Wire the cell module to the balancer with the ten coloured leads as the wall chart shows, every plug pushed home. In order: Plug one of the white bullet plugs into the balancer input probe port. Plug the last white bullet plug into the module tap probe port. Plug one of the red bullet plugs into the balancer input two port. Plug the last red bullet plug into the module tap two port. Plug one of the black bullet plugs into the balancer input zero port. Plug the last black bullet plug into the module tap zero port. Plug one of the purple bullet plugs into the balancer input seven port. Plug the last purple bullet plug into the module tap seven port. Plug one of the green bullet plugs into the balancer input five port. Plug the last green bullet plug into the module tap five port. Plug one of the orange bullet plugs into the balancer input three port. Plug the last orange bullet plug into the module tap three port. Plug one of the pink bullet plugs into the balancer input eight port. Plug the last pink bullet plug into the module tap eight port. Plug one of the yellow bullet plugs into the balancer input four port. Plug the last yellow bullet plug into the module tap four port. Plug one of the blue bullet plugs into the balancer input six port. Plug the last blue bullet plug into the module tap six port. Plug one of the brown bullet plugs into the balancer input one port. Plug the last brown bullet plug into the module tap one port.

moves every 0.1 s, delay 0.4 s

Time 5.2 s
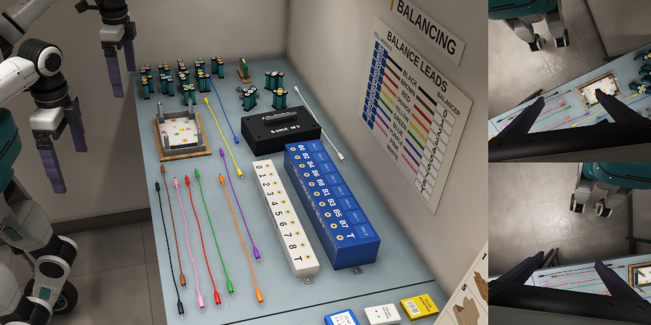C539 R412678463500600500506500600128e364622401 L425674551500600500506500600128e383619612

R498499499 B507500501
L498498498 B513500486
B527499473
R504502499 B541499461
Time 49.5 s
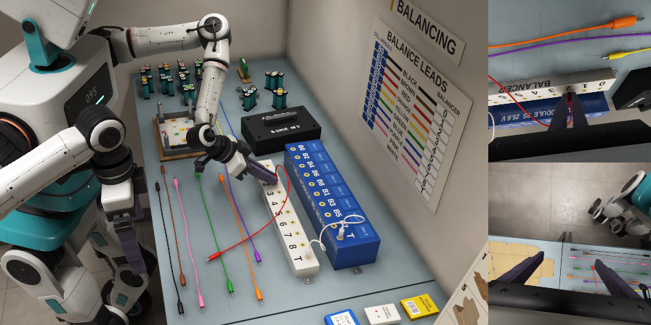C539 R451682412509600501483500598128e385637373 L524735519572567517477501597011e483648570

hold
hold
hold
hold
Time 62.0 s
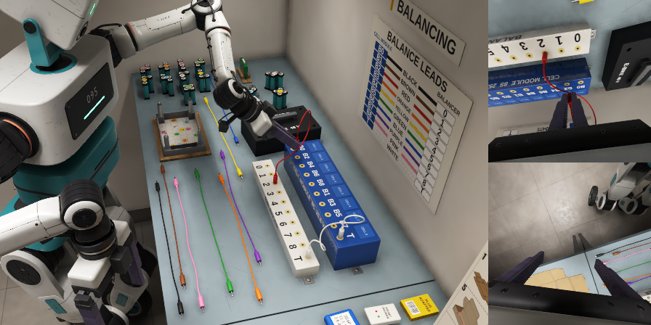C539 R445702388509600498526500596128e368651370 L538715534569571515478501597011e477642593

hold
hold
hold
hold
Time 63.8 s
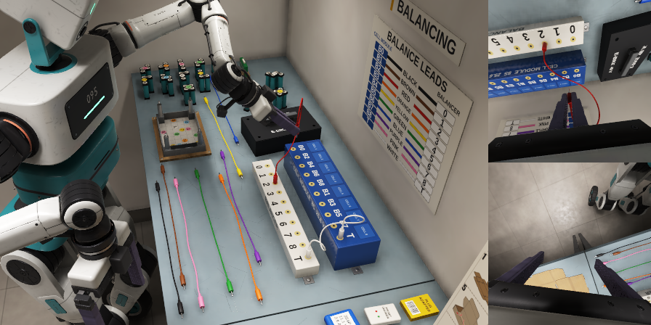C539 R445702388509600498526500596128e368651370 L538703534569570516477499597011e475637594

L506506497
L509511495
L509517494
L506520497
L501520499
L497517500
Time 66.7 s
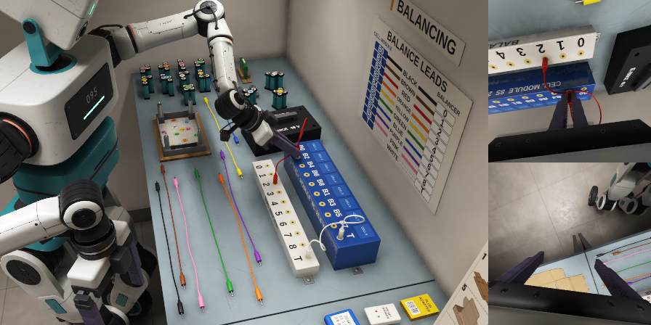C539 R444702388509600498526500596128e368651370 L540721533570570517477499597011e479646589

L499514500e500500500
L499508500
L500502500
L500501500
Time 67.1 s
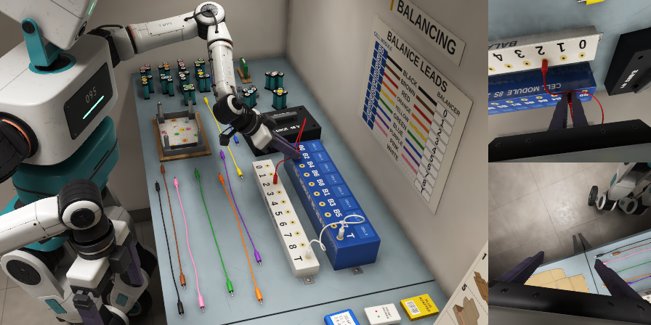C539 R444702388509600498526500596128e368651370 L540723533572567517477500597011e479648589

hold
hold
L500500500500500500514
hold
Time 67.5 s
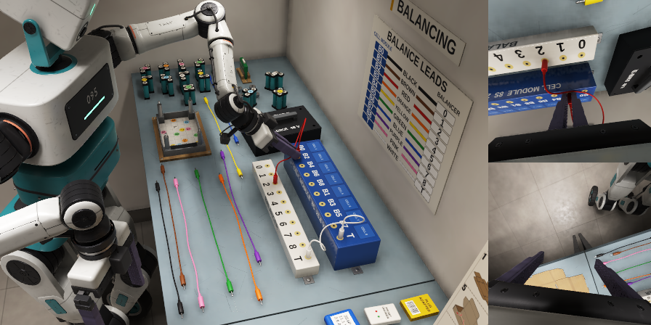C539 R445702388509600498526500596128e368652370 L540723533570569517477499597011e479646589

hold
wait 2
L500500500
L499500500
L496496499
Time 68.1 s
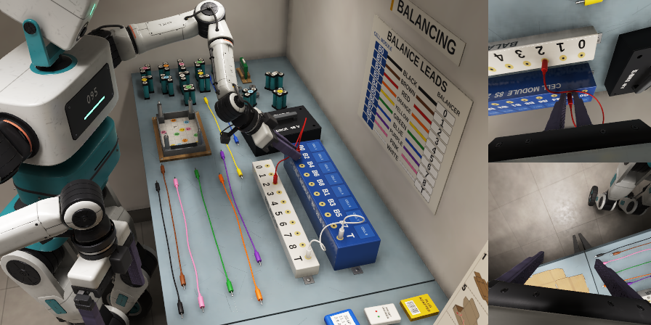C539 R445702388509600498526500596128e368652370 L540723533570570517477499597025e479646589

L491490498
L485480496
L480472495e496483502
L480465495e495480501
L480464495500501501500e494481502
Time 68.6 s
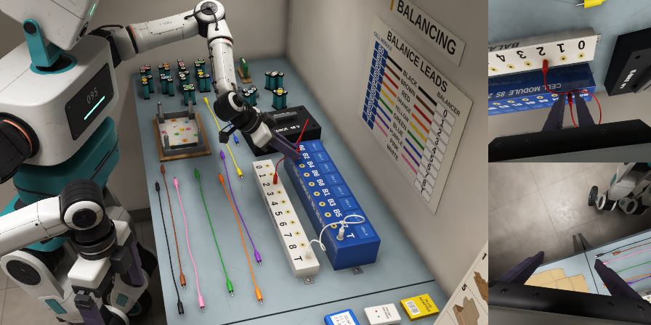C539 R445702388509600498526500596128e368652370 L539722532570570517477499597025e479646589

L476470495499503504500e491482510
L471479496499507509500
L463493496499513516500
L456506496498518522503
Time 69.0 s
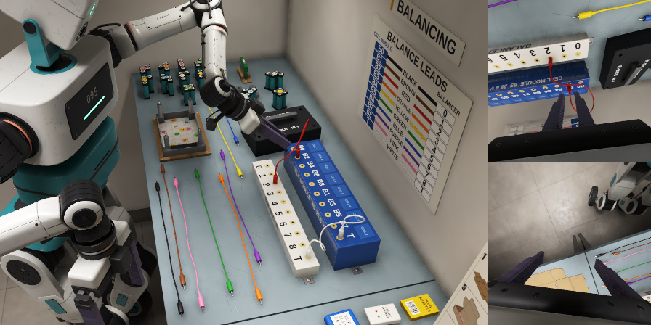C539 R445702388509600498526500596128e368651370 L530708530570570516478500597025e477639590

L452513497499521525500
L450516497501523526504e490504517
L449518496504523527500
L449518496506523527500
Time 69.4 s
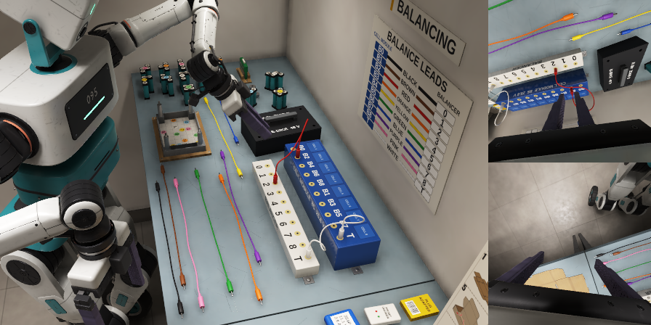C539 R444702388509600498526500596128e368652370 L515702529558582505493498600025e472634597

L449518496509523527500
L450517496511522526503
L449517496513522524500
L449517497515523523500e521504455
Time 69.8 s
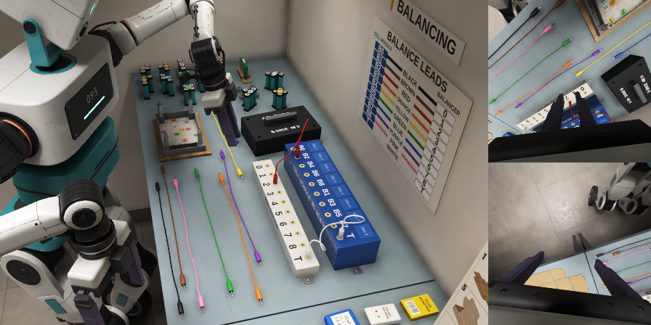C539 R444702388509600498526500596128e368651370 L493709528522598495528499596029e469636605

L450517497517523521500
L450517496518522519503
L450517497520521517500
L454518497520520515500
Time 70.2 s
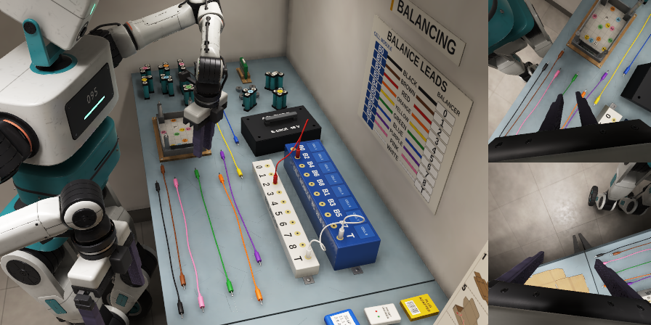C539 R445702388509600497526500596128e368651370 L470716526485598513560499580032e475639594

L464521497516516511500
L475523498511511507500
L487520500505506503500
L497515500
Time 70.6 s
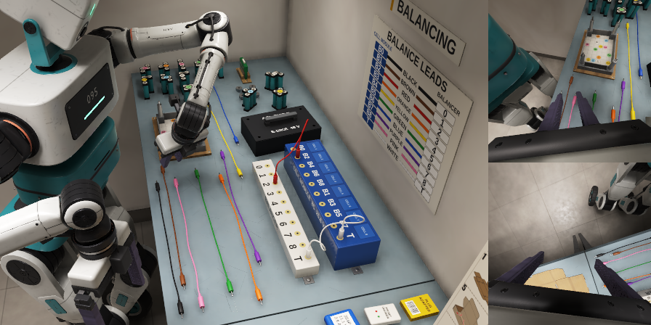C539 R445702388508600497526500596128e368651370 L448724525469582549584499555035e483645567

L500508500
hold
hold
L501500500500500500500
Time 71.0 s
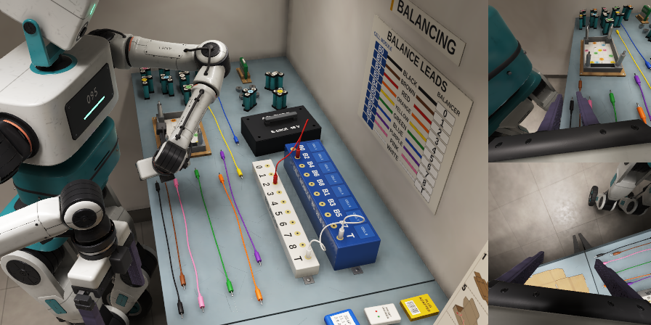C539 R445702388509600497526500596128e368651370 L439733525471570565591499541035e482656547

hold
L500500500
hold
hold
L500498499500500500510
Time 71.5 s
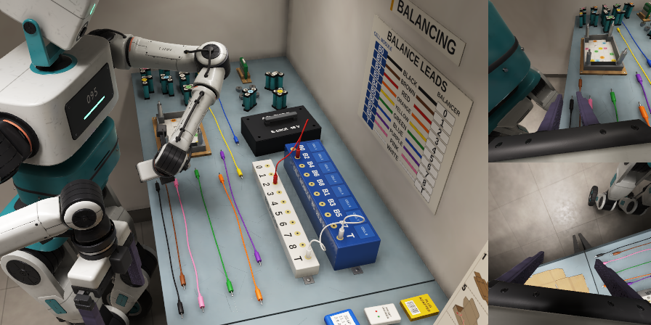C539 R445702388509600498526500596128e368651370 L439734525471571564591500542035e482657547

L500495499500500500533
L500492500e500492500
L500489501500500500540
L500488500500500500540
L500489500500500500540
L500491500500500500527
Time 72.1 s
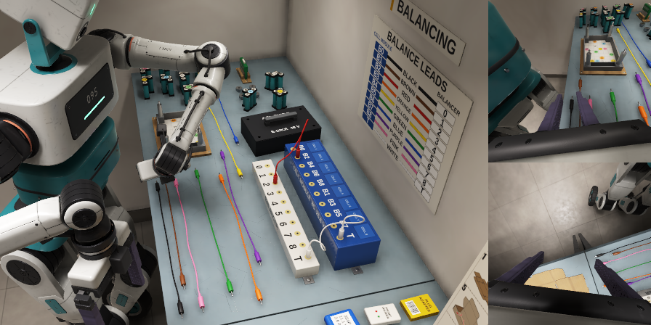C539 R445702388509600498526500596128e368651370 L439733525471571564591500542035e482657547

L500494500
hold
hold
hold
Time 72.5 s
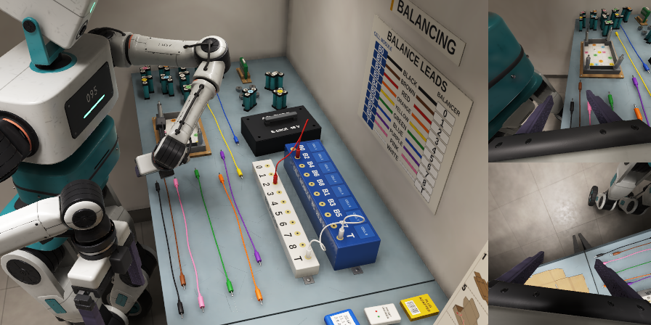C539 R445702388508600498526500596128e368651370 L439728525471571564591499542092e482653547

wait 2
L500506500500500500486
L500514500500499500460
L499524500500499500460
L500531499500499500460
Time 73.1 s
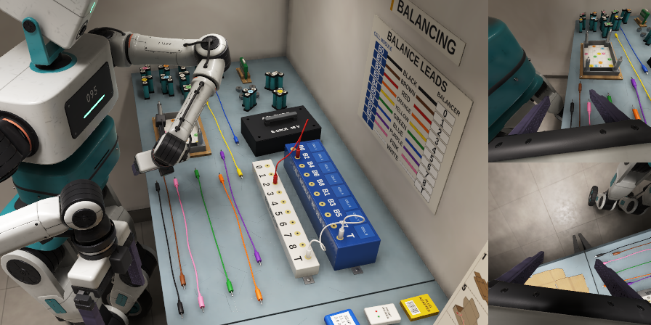C539 R445702388509600498526500596128e368651370 L439727525471571564591500542100e482652548

L500531499500499500472
L500527500
L500517500499500500500e499507497
L500509500
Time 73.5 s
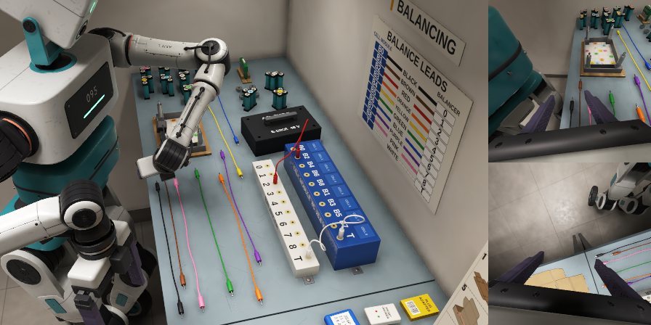C539 R445702388509600498526500596128e368651370 L439733525470571564590500543064e482656547

hold
L500501500
L500502500500500500464
hold
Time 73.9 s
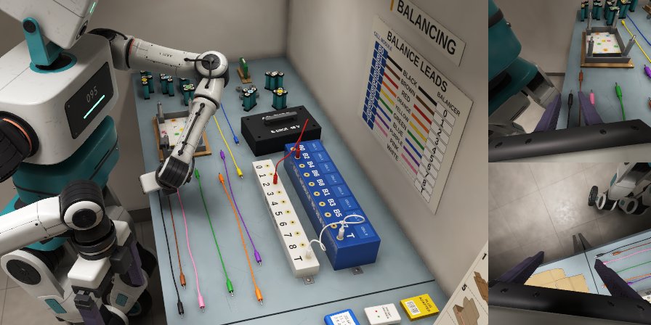C539 R445702388509600498526500596128e368651370 L439744525469570564590500543035e482663545

hold
hold
L498500499
L499492500
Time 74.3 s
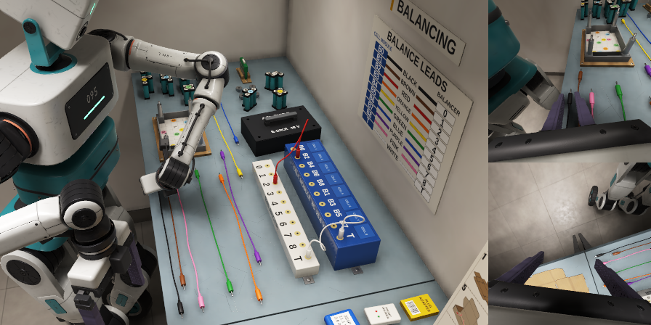C539 R445702388509600498526500596128e368651370 L439745525470570564590499543015e481663545

L499482500
L500477500
L500479500
L500487500
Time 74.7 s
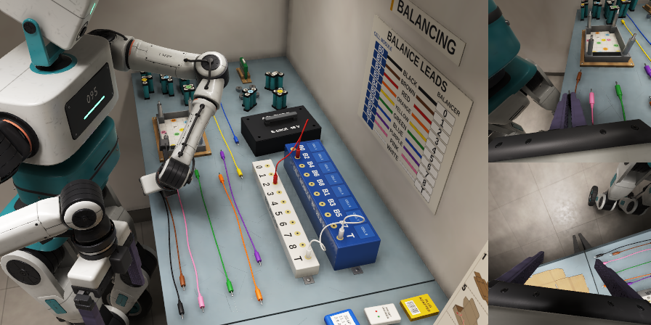C539 R445702388509600498526500596128e368651370 L439745525470570564590499543009e481663545

hold
hold
hold
hold
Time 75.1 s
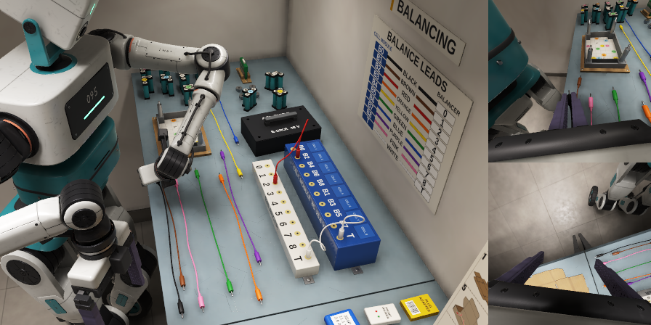C539 R445702388509600498526500596128e368651370 L439736525469571564590500543010e482658547

L506498502497495498500
L513495504493490496500
L523491508489482493500
L530487511486476490500e499475570
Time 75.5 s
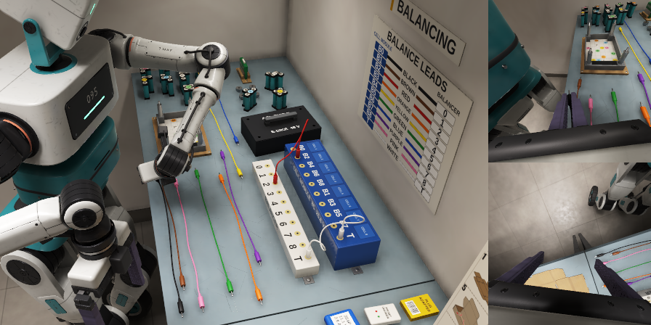C539 R445702388509600498526500596128e368651370 L439735525469571564590500543010e482658547

L535485513486473487500e491474575
L537485513487472484500e482477573
L537485513488471482500
L537484514491471481500
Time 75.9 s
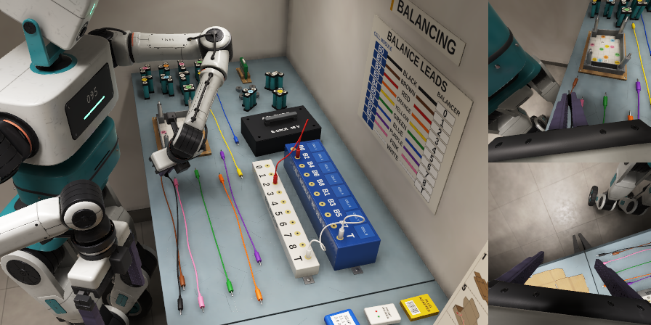C539 R445702388509600498526500596128e368651370 L447732527464581547579500561010e484653560

L538484514493471480500
L538485513496471479500
L538487511498471478500
L539488509500471478500
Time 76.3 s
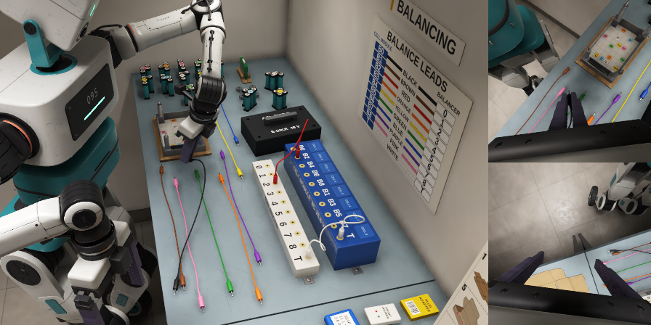C539 R445702388509600498526500596128e368652370 L463725533473595513545500589010e477643593

L540490505502472478500e499487498
L541492502505474477500
L541494498508478475500
L541497496509484473500
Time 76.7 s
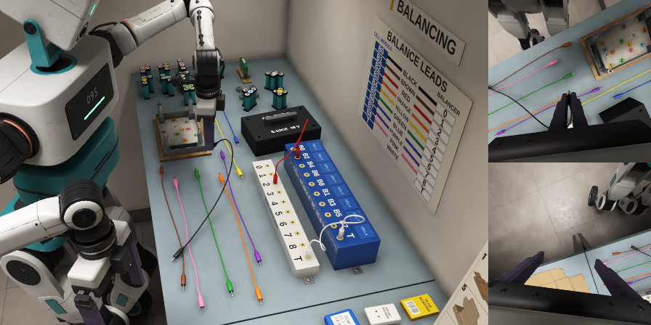C539 R445702388509600498526500596128e368652370 L480719538503600501501499600010e467640610

L540501496510490474500
L536507498510495477500e518500459
L531515500508499482500e514508468
L525523502505500487500e512516478
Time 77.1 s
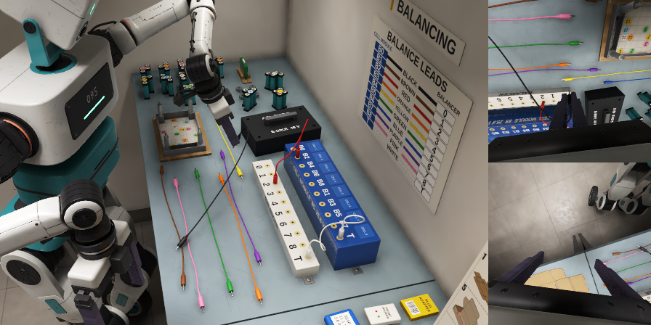C539 R445702388508600498526500596128e368651370 L498715538536592516465498593010e470634602

L519527503502500493500e509519488
L513528504e506521498
L507521503e503520504
L504512502e501515506
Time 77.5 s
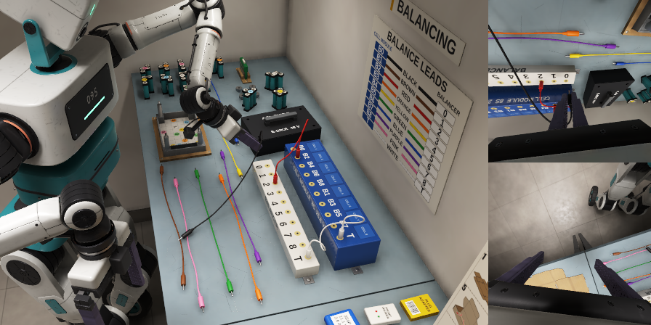C539 R445702388509600498526500596128e368652370 L514720537561573530458499591011e478635584

L502505501
hold
hold
hold
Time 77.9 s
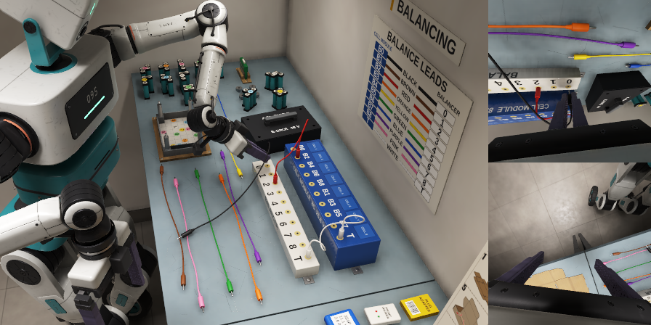C539 R445702388508600498526500596128e368651370 L519730538564571530458500591011e481643582

hold
L499501499
L499503499
L499506499
